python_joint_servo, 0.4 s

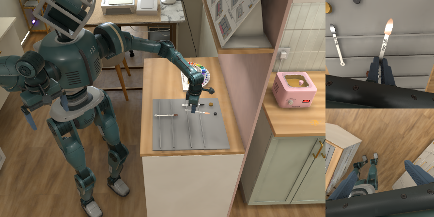R joints -15 132 41 99 -46 100 -147, 375 -300 506, 0 0 -100, 0 -100 0, 110. L joints 37 60 -42 90 66 -89 49, 450 407 99, 0 0 -100, 49 -87 0, 7. Torso joints 490. Base. Camera 1137 -554 1191, -51 53 -68, 73 68 -1
right.servo_j([-0.270, 2.304, 0.715, 1.720, -0.811, 1.740, -2.557])
right.gripper.move(0.110)
left.servo_j([0.642, 1.050, -0.736, 1.576, 1.159, -1.548, 0.860])
left.gripper.move(0.007)
torso.move(0.490)
base.move(0.000, 0.000, 0.000)

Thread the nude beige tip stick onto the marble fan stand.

left.servo_j([0.427, 1.376, -0.669, 1.682, 1.363, -1.358, 0.537])
left.gripper.move(0.000)
